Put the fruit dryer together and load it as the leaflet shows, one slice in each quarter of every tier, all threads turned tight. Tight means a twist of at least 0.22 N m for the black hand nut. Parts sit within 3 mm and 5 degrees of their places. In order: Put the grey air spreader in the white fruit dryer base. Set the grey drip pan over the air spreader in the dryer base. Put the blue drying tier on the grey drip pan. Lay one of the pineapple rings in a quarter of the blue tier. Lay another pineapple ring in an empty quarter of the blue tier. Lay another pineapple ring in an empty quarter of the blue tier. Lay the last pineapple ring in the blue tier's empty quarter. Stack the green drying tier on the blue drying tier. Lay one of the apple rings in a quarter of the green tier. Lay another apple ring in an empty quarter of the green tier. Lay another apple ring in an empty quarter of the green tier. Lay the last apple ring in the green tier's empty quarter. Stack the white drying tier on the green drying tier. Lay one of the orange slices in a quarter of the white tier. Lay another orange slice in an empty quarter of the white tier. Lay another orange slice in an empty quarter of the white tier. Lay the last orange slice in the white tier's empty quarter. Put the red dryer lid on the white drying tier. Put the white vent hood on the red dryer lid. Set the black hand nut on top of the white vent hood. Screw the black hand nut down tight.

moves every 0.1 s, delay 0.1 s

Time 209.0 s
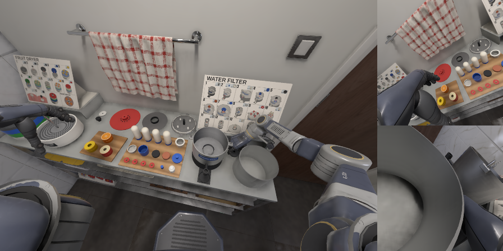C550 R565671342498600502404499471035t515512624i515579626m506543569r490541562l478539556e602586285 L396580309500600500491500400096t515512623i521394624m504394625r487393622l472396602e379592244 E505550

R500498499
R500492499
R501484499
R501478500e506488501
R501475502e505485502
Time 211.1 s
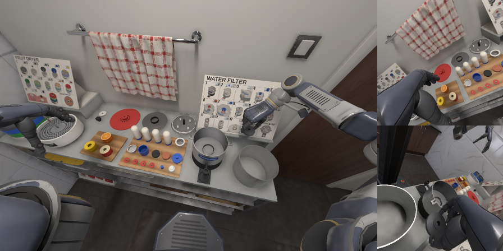C550 R570619343498600502404499471035t515512625i515579626m506543569r490541561l478540555e612559281 L396580309500600500491500400096t515512623i521394624m504394625r487393622l472396602e379592244 E505550

L499501498500499499500
L498502498500498499500
L497504497500496499500e502501494
L496506495499495498500e502501488
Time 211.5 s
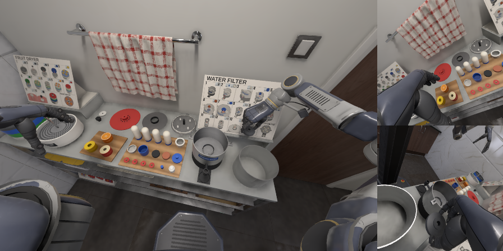C550 R569619343498600502404499471035t515512625i515579626m506543569r490541561l478540555e612559281 L396580308501600500493500400096t515512623i521394624m504394625r487393622l472396602e380593243 E505550

L494508494499494497500e503503486
L493509494500493496500e504505486
R500499499 L493511493500492496500e505505484
L492513492499491496500e506505481
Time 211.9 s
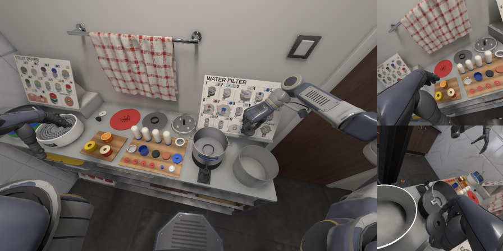C550 R570620343498600502404499471035t515512625i515579626m506543569r490541561l478540555e612559281 L393584307506600499503499400096t515512623i521394624m504394625r487393622l472396602e381594237 E505550

L491514491499490495500e508505479
L491515490500489494500e510506478
L491516489500488494500e512507476
L491518488500487493500e514508475
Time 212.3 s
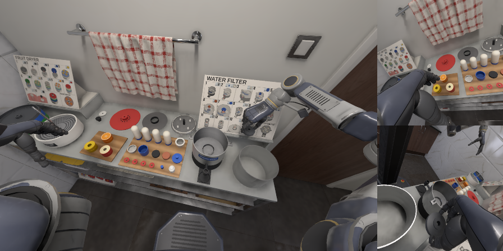C550 R569619344498600502404499471035t515512625i515579626m506543569r490541561l478540555e612559281 L389591303515599499519497402096t515512623i521394624m504394625r487393622l472396602e385597228 E505550

L491519487500486492500e516507474
L492520486501485492500e520509474
L492521485502484492500e523510474
L493522485502484491500e525510474
